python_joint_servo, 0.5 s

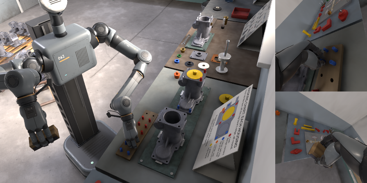R joints 30 105 -9 125 82 -80 62, 519 -360 380, 0 -1 -100, 94 -34 0, 42, tips 16 15 124, 26 73 125, 6 73 124, -15 73 121. L joints 52 36 -75 100 20 -57 54, 583 -32 40, 15 7 -99, -84 54 -9, 2, tips 17 -38 123, 24 -57 124, 6 -57 124, -13 -41 58. Torso joints 651. Base. Camera 1148 -450 1040, -56 48 -67, 70 71 -7
right.servo_j([0.532, 1.836, -0.156, 2.190, 1.438, -1.390, 1.081])
right.gripper.move(0.042)
right.move_thumb(0.016, 0.015, 0.124)
right.move_index(0.026, 0.073, 0.125)
right.move_middle(0.006, 0.073, 0.124)
right.move_ring(-0.015, 0.073, 0.121)
left.servo_j([0.899, 0.623, -1.301, 1.749, 0.353, -0.997, 0.946])
left.gripper.move(0.002)
left.move_thumb(0.017, -0.038, 0.123)
left.move_index(0.024, -0.057, 0.124)
left.move_middle(0.006, -0.057, 0.124)
left.move_ring(-0.013, -0.041, 0.058)
torso.move(0.651)
base.move(0.000, 0.000, 0.000)

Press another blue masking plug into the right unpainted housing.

right.servo_j([0.533, 1.832, -0.159, 2.190, 1.434, -1.391, 1.081])
right.gripper.move(0.027)
right.move_thumb(0.019, 0.050, 0.114)
right.move_index(0.024, 0.055, 0.121)
right.move_middle(0.007, 0.063, 0.121)
right.move_ring(-0.014, 0.069, 0.120)
left.servo_j([0.972, 0.652, -1.272, 1.731, 0.466, -0.983, 0.882])
left.gripper.move(0.000)
left.move_thumb(0.018, -0.049, 0.119)
left.move_index(0.024, -0.052, 0.123)
left.move_middle(0.006, -0.051, 0.122)
left.move_ring(-0.013, -0.043, 0.056)
torso.move(0.652)
